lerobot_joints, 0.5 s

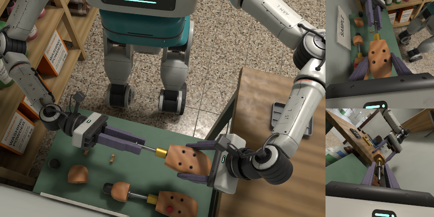R joints 39 36 -53 96 -47 34 -125, 501 45 147, 21 98 0, 71 -15 69, 30. L joints 98 44 -98 71 -49 81 -78, 529 182 145, -13 -57 -81, -98 20 1, 73. Torso joints 305. Base. Camera 689 103 907, -37 0 -93, -10 99 4
{"right_j1.pos": 39.0, "right_j2.pos": 35.5, "right_j3.pos": -52.7, "right_j4.pos": 95.9, "right_j5.pos": -46.6, "right_j6.pos": 33.5, "right_j7.pos": -124.7, "right_grip.pos": 23, "left_j1.pos": 97.5, "left_j2.pos": 44.5, "left_j3.pos": -98.0, "left_j4.pos": 71.3, "left_j5.pos": -49.1, "left_j6.pos": 81.2, "left_j7.pos": -78.3, "left_grip.pos": 57, "t1.pos": 305.1, "forward.pos": 0.0, "left.pos": 0.0, "turn_left.pos": 0.0}

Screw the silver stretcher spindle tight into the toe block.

{"right_j1.pos": 39.0, "right_j2.pos": 35.5, "right_j3.pos": -52.7, "right_j4.pos": 95.8, "right_j5.pos": -46.4, "right_j6.pos": 33.5, "right_j7.pos": -124.7, "right_grip.pos": 0, "left_j1.pos": 97.5, "left_j2.pos": 44.6, "left_j3.pos": -98.0, "left_j4.pos": 71.3, "left_j5.pos": -49.0, "left_j6.pos": 81.2, "left_j7.pos": -78.4, "left_grip.pos": 49, "t1.pos": 305.2, "forward.pos": 0.1, "left.pos": 0.1, "turn_left.pos": 0.0}
